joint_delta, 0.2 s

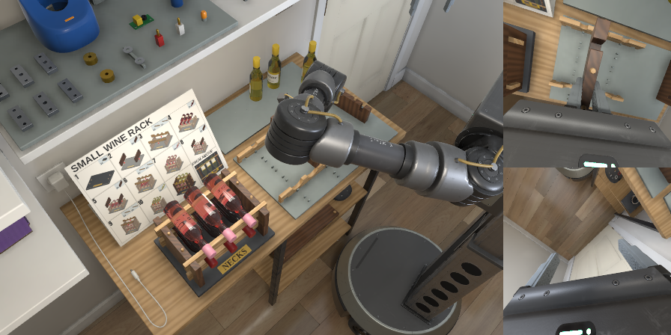R joints 141 54 -141 119 -71 21 -172, 431 -420 291, 0 0 -100, 68 74 0, 110. L joints 108 34 -115 121 -66 -9 -13, 507 226 195, 25 -4 -97, -13 -99 1, 18. Torso joints 874. Base. Camera 135 903 1216, 34 -42 -84, -78 -62 0

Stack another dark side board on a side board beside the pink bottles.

R499500500500500499500500 L532584490489494532408482 B500500500
